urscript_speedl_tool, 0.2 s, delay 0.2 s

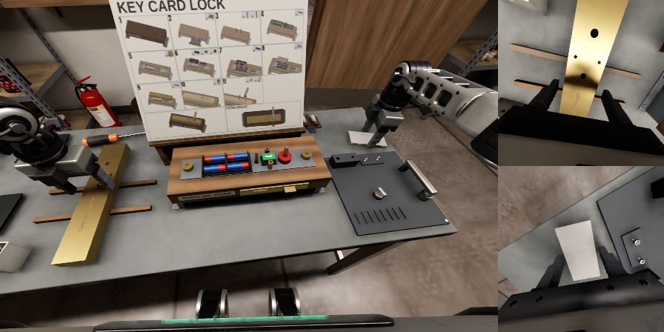R 394 454 467, -1 100 0, -14 0 -99, 66. L -387 410 246, 0 100 0, 99 0 13, 80. Base. Head -1 53. Camera 467, 0 80 60, 100 0 0

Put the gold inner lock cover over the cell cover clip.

speedl(in_tool([0.000, 0.000, 0.001, 0.00, 0.00, 0.00]), a=5) # right
rq_move(196) # right
speedl(in_tool([0.000, 0.000, 0.000, 0.00, 0.00, 0.00]), a=5) # left
rq_move(69) # left
set_base([0.000, 0.000, 0.00])
set_head([0.00, 0.00])
